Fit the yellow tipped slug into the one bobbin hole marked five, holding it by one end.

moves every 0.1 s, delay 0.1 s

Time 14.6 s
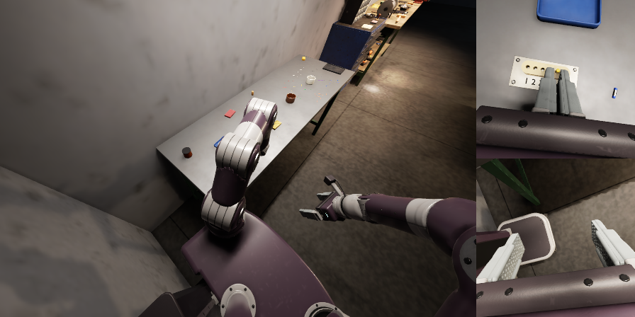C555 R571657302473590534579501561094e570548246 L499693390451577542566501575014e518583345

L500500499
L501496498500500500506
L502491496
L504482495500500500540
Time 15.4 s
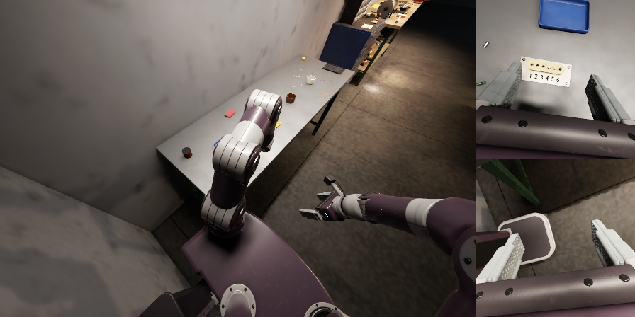C555 R571657302473590534579501561094e570548246 L502681387452577542567501575094e518574339

L505480494
L502489497
hold
L500498499
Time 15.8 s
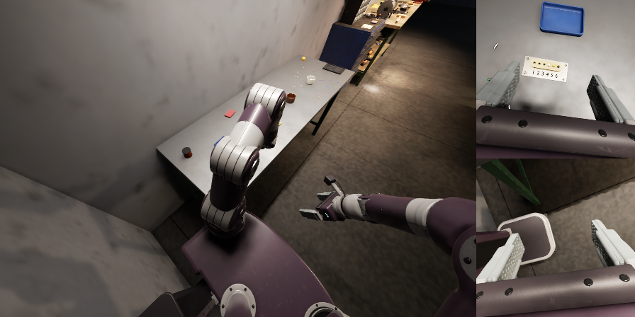C555 R572657302473590534579501561094e570548246 L504674386451577542567501575094e518567334

hold
hold
hold
hold
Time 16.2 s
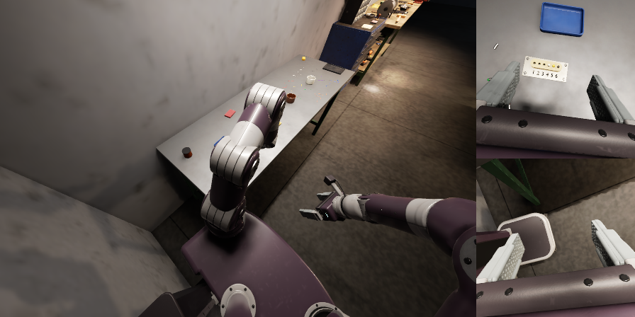C555 R571657302473590534579501561094e570548246 L504674386451577542567502575094e518567334

hold
hold
hold
hold
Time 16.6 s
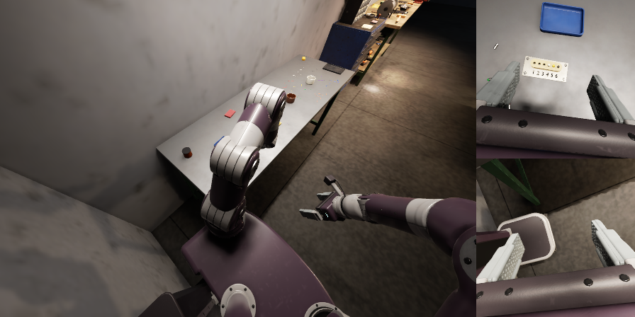C555 R571657302473590534579501561094e570548246 L504674386451577542566502575094e518567334

done
